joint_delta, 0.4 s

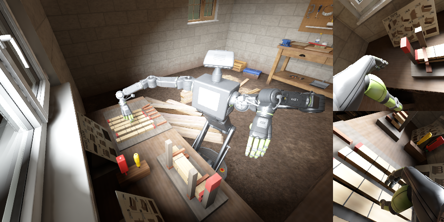R joints 85 66 -98 50 134 -82 -98, 470 -498 83, 0 0 -100, 26 96 0, 39, tips 15 20 124, 24 74 125, 6 73 125, -10 40 66, -22 39 59. L joints 8 111 23 118 96 -81 48, 384 378 363, 0 1 -100, -97 -26 0, 96, tips 15 12 123, 21 -106 124, 4 -106 125, -13 -107 122, -28 -104 102. Torso joints 410. Base. Camera 963 439 896, -57 -57 -59, -69 72 -3

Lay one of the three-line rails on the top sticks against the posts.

R507502499519493508516499t500500500i500500500r500500499l500500500 L505485491491492497487500 B486448500
